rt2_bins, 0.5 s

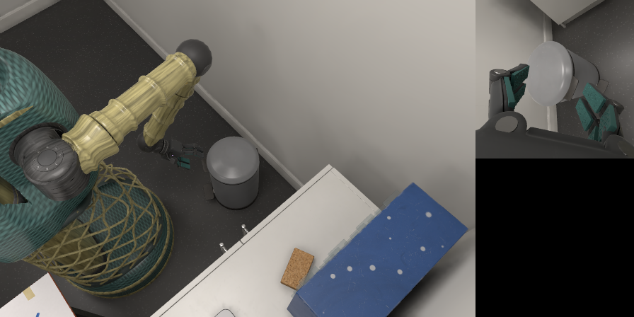R 485 -109 483, 56 -45 -70, -64 31 -71, 90. Camera 163 -873 2006, 27 37 -89, 76 -65 -4

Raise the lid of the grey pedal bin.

0 129 146 102 140 110 135 51
